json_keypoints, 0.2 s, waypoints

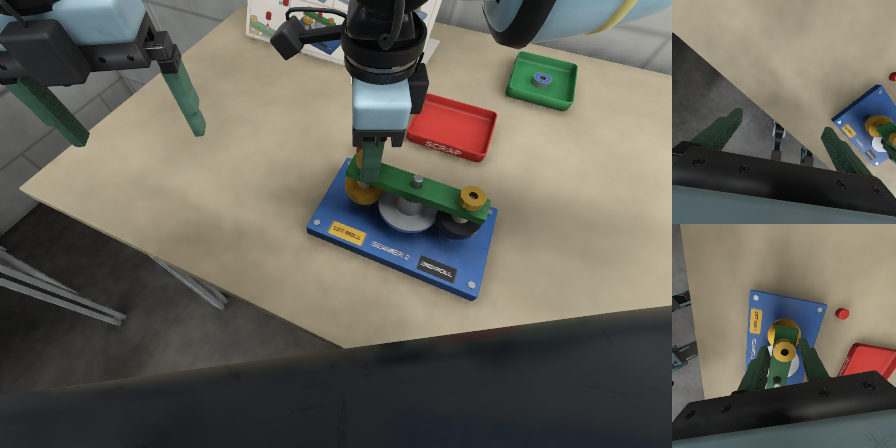R 456 -81 121, 0 -1 -100, 99 -15 0, 41. L 469 165 185, 0 0 -100, 0 -100 0, 110. Camera 202 -8 404, 50 -6 -86, -13 -99 0
{"right": {"points": [455.6, -79.9, 241.1, 425.8, -76.9, 121.0, 485.6, -85.7, 121.2]}, "left": {"points": [468.7, 164.6, 305.5, 468.8, 99.6, 185.5, 468.6, 229.6, 185.5]}}

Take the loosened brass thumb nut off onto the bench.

{"right": {"points": [455.3, -79.7, 241.6, 439.8, -54.7, 121.4, 470.4, -106.8, 121.8]}, "left": {"points": [468.7, 164.8, 305.1, 468.5, 99.8, 185.1, 468.9, 229.8, 185.1]}}
